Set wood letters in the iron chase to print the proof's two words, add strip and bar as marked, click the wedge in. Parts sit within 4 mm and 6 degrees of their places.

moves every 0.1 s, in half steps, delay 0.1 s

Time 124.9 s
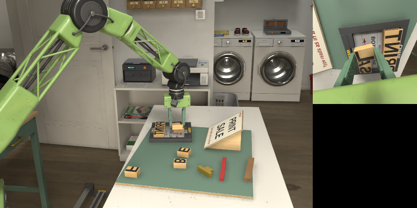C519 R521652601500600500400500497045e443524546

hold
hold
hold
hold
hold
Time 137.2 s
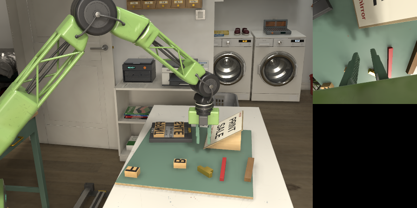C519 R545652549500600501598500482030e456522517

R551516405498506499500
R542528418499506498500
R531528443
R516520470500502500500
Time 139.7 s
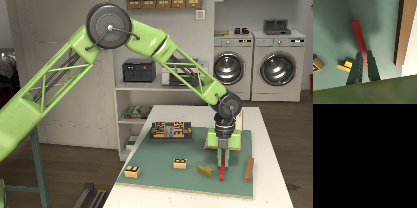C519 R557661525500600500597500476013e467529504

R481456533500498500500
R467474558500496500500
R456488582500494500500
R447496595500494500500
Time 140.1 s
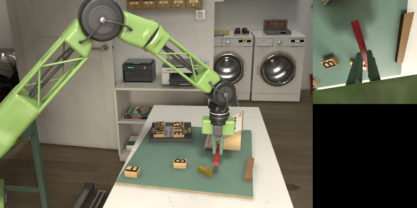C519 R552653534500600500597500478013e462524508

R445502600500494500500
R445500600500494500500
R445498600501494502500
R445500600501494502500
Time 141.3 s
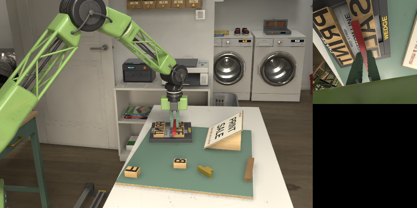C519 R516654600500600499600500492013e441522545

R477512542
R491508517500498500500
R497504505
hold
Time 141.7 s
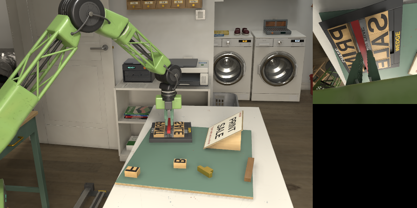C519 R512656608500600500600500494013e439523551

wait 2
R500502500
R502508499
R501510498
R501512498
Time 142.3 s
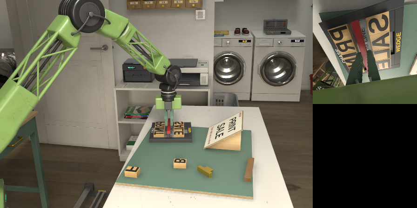C519 R512657608500600500600500494013e439524551

R500510500
R500512500
R500510500
R500510500
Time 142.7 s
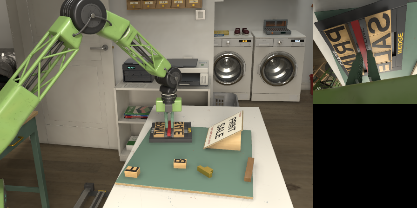C519 R512659608500600500600500494013e440525552

R500510500
R500510500
R500510500
R500510500
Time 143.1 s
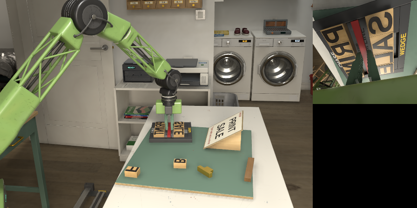C519 R512662608500600500600500494013e441526552

R500506500
hold
hold
R500500500500500500510
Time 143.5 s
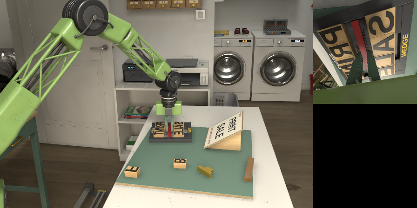C519 R512663608500600500600500494013e441527553

R500500500500500500503
R500498500
R501490502
R502476499
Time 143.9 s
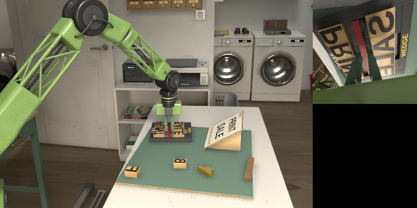C519 R512663608500600500600500494016e441526553

R503458497
R509448489500502500522
R526456467501504502500
R543472443501506502500
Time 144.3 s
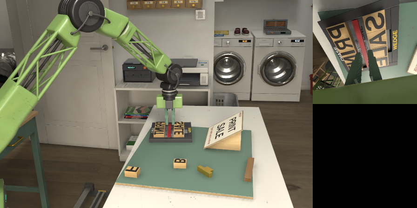C519 R514653606500600500600500493020e439523550

R560488423500506500500
R568494415500508500500
R575500408500508500500
R574502407500508500500
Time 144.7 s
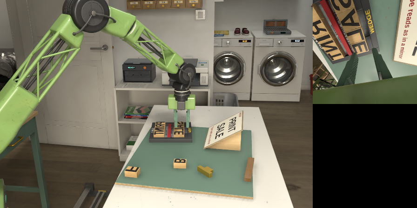C519 R527651589499600500599501487038e445522540

R573500409500508500500
R573502409499508498500
R573502409499508498500
R573498409500508500500
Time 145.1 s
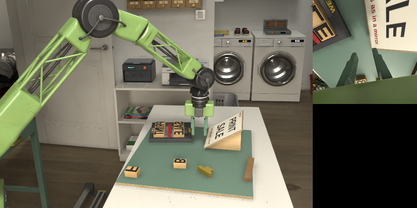C519 R543651569500600500598500482038e454525529

R573500409500508500500
R573500409499508498500
R573502409500508500500
R573502409500508500500
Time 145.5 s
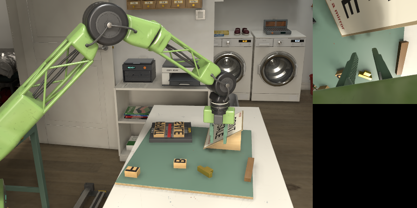C519 R559651549500600501597501476038e463529518

R575506408499508498500
R570514412498508499500
R562526423498508501500
R549532439500506500500
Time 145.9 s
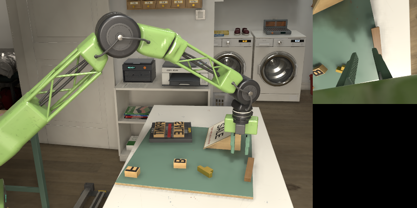C519 R575653529499600500595501470038e473536507

R529526464
R512516484
R503506497
hold
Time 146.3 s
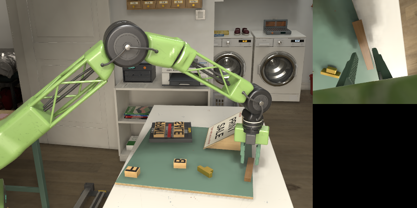C519 R580658522499600500595501468038e479542502

hold
hold
R501506502
R501512502500502500500
R498520501
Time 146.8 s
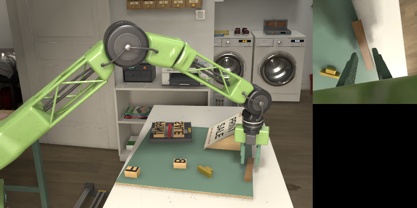C519 R580658522500600500595500468038e479543502

R498522501
R500520500
R502516499499500498478
hold
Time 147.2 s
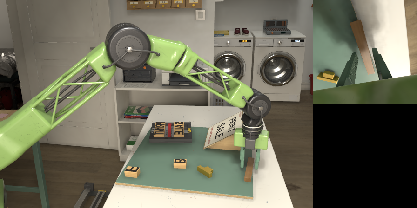C519 R580663522500600500594501467038e481544503

hold
hold
hold
hold
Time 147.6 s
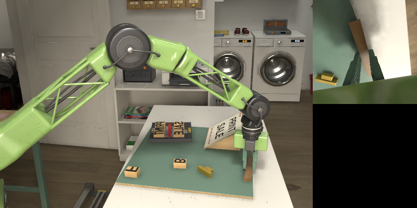C519 R580664522500600500594500467021e481545503

R500498500
R500490500
R498478501
R497460503
R489450505
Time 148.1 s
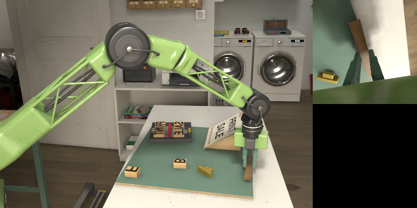C519 R580661522500600500594500467021e480543503

R465456515501498502500
R437472527500496506500
R414486539499496511500
R400496543498496513500
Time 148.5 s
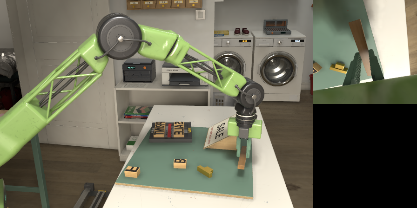C519 R573653526499600500595501468021e473536504

R399498552498496513500
R410500561498494513500
R429500578499492511500
R451500592502492506500
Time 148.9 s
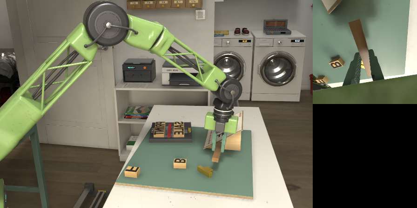C519 R552652537490599499595509472021e464527511

R467502604502490501500
R473500611502490499500
R473500613502490499500
R473500611502490499500
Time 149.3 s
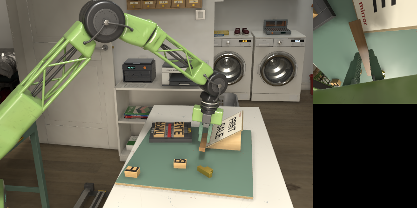C519 R543652559488599498597511479021e460528523

R473500611504490499500
R475500612504490499500
R475502610504490499500
R476508608504490499500
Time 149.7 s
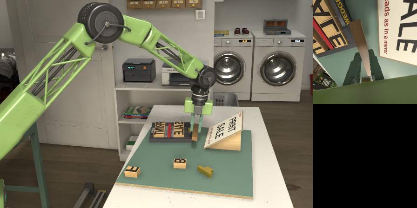C519 R537652584489599499598511486021e456531537

R478512594504492499500
R482514579502494499500
R489512547
R496508520
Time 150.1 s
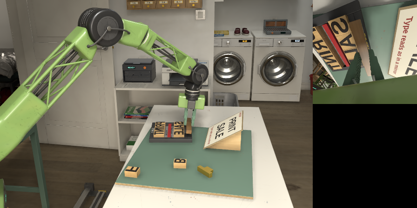C519 R532654604489599500599511493021e454536549

R499502502
R498500501
hold
hold
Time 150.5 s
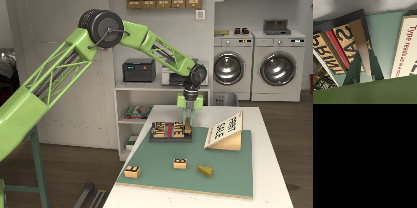C519 R532656607489599500599511493021e454537550

R502508499502498499500
R502514499
R500516500
R496512499
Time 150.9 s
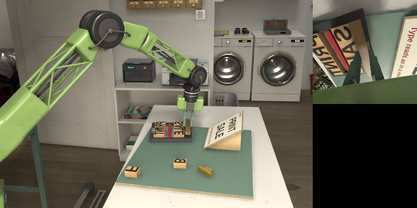C519 R532658607490599501599510494021e455537550

R489506499
R484502501
R482500501
R480500502
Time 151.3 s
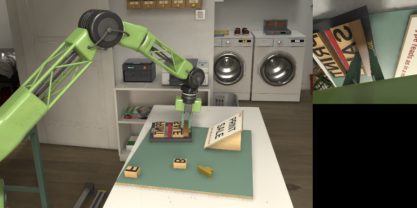C519 R529659607490599501599510494021e454536551

R480500502
R480500502501500502500
R485502500502500512500
R492502500503500522500
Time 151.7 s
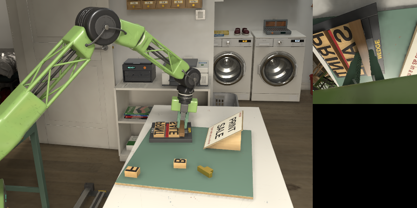C519 R525659607488599501599512494021e452534551

R498506501501500525500
R498506501500500521500
R500504500500500515500
R502506499501500510500
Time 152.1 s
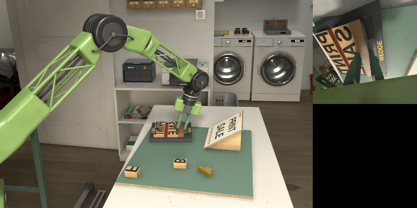C519 R524660607473596502596528494021e457540551

R500504500502500506500
hold
hold
R500502500500500500510
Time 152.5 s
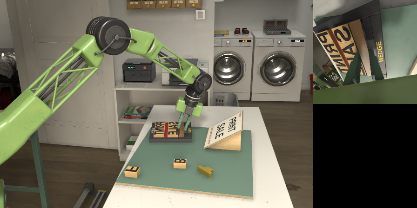C519 R524660607469595503595531494021e460543551

R500502500500500500505
hold
hold
R500496500
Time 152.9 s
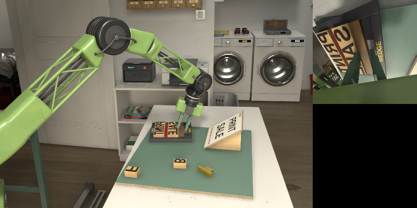C519 R525660607469595503595531494026e460543551

R500486500
R502474491499502498500
R505462475498506499500
R510462451490512501518
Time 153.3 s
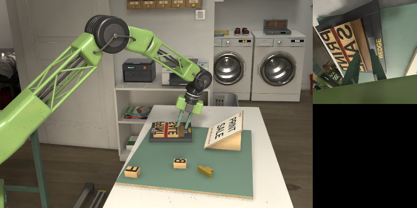C519 R525656606470595503595531493026e459541550

R518478421480518504500
R522492399475524508500
R525496388471526509500
R524496386469526507500
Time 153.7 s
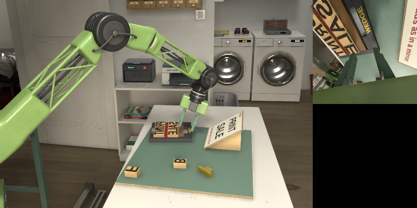C519 R529652588466594494591532474044e460538543

R522498387467528508500
R522498385467528508500
R524500386466528506500
R524498386466528504500
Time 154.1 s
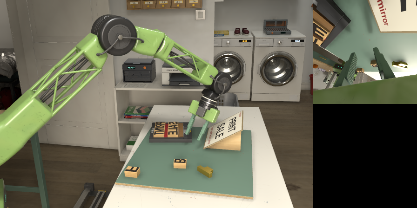C519 R534651563458588480581527449044e467540534

R522496387464528505500
R523498389464528505500
R525504388464526505500
R521512396466524504500
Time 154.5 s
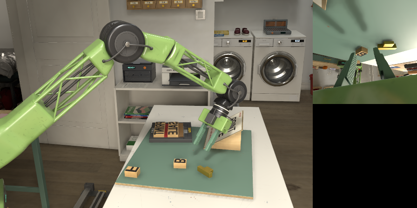C519 R539651538449580468567513427044e474544525

R518520413470520505500
R512520438480514504500
R507518469490506503500
R500506487494502502500
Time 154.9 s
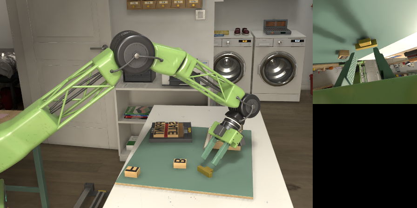C519 R542655521442572461556501417044e482552518

hold
R500502500
hold
hold
R501508502502500499500
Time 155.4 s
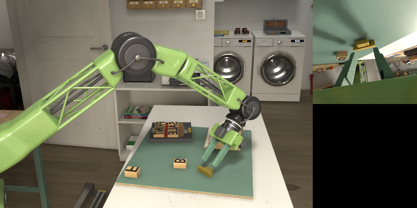C519 R542655520441570460556500417044e483553517

R501514502
R500524500
R500530500
R500526500
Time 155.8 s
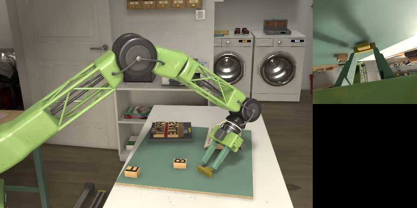C519 R542658520441571461556500417044e484554517

R500516500500498500460
R500506500500498500460
R501502502500500500460
hold
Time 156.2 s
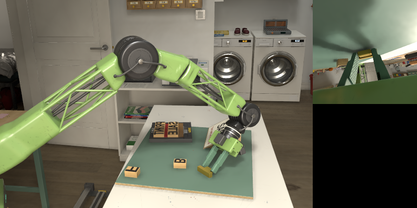C519 R542662520442571460556500417032e485556518

R500500500
hold
R500498500
R500490500
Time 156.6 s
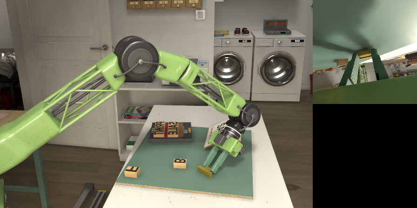C519 R542662520442571460556500417031e485556518

R500476500
R501456504504498499500
R499442511508496500500
R495444531518486503500
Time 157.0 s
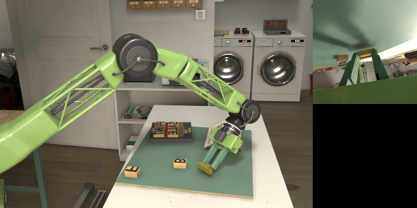C519 R542657521442572461557501418031e483553517

R493456554530474510500
R489474574543462518500
R486490586552452526500
R486500592557448529500
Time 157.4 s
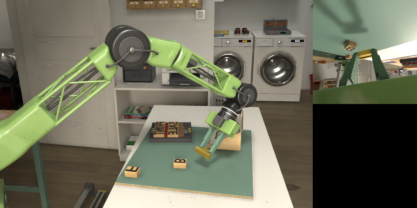C519 R541648532444576467570522432031e478548520

R486500592560446526500
R484500593561446523500
R484498593561446523500
R486500592561446521500
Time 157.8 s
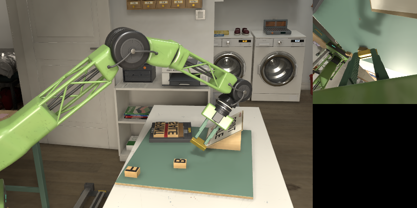C519 R537648552440577477580557483031e477550528

R486500592562446519500
R484498593564446518500
R484498593565446516500
R484500593567446513500
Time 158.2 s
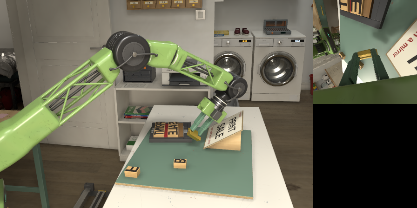C519 R534647572436576488565562544031e477555536

R486500592566446511500
R486504592566448509500
R485508588566450509500
R486512579557456508500
